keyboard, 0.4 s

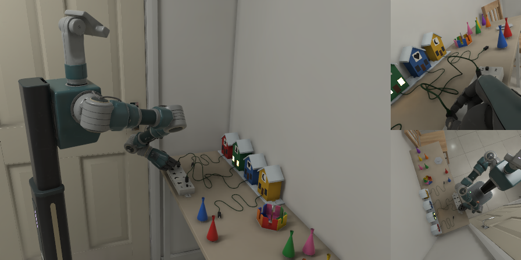R -67 771 1518, 73 56 40, 51 -5 -86, 0, tips 16 36 123, 16 59 125, 7 45 63, -10 43 56, -22 42 51. Base. Camera 829, 1 37 93, 100 -3 0

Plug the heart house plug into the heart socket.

> a2 f7 w2 k3 l2 x1 thumb 3 20 -12 index 5 -19 -12
